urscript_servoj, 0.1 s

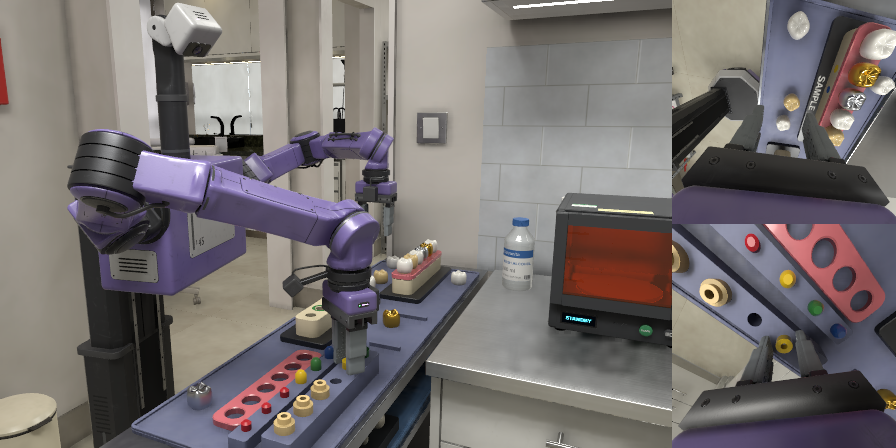R joints 129 49 42 103 -44 -83 21, 506 -271 54, 0 0 -100, -67 74 0, 34. L joints 131 70 61 119 -37 -113 -18, 427 289 138, 0 0 -100, 98 -18 0, 55. Torso joints 748. Base. Camera 716 -1052 445, -28 94 -21, 96 28 -1
servoj([2.2566, 0.8548, 0.7339, 1.7948, -0.7732, -1.4518, 0.3724]) # right
rq_move(163) # right
servoj([2.2793, 1.2168, 1.0725, 2.0685, -0.6376, -1.9724, -0.3061]) # left
rq_move(106) # left
set_torso([0.748])
set_base([0.000, 0.000, 0.0000])

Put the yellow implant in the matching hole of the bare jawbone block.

servoj([2.2588, 0.8545, 0.7340, 1.7947, -0.7708, -1.4542, 0.3730]) # right
rq_move(255) # right
